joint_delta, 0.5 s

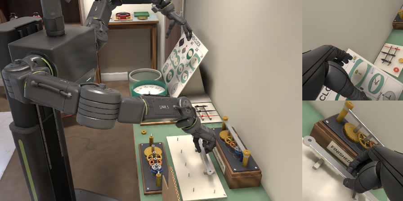R joints 95 22 -115 89 60 -42 61, 588 -15 63, 0 0 -100, 90 44 0, 10, tips 13 27 104, 19 50 105, 6 49 106, -8 33 50, -18 33 44. L joints 46 117 -29 122 105 -61 18, 380 424 313, 0 0 -100, -100 0 0, 81, tips 13 10 103, 18 -89 104, 3 -90 105, -11 -90 102, -24 -88 86. Torso joints 699. Base. Camera 674 -824 694, -28 83 -48, 95 32 0

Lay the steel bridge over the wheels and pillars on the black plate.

R568656489805404392640490t501512496i500496499m499493497r500501498l500501499 L500499501499500499500500 B500500500
